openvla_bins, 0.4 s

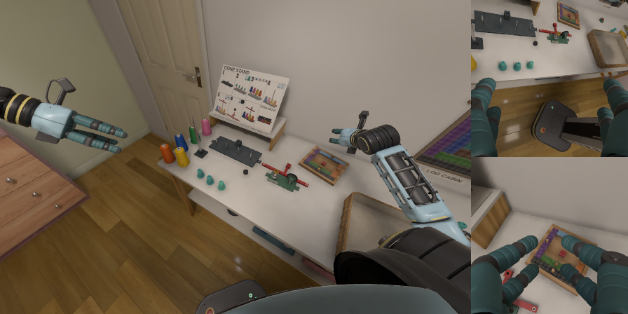R 431 -78 637, 22 -15 96, 96 20 -19, 24, tips 19 -20 131, 19 20 131, -19 20 131, -19 -20 131. L -310 -49 407, 70 28 66, 63 21 -75, 112, tips 19 66 131, 19 -66 131, -19 -66 131, -19 66 131. Base. Camera 698, 0 -68 -73

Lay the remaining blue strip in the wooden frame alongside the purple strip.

121 127 72 127 115 114 56 128 128 128 128 128 128 128 128 128 128 128 128 128 128 128 128 128 128 255 128 128 128 128 128 128 128 128 128 128 128 128 128 128 128
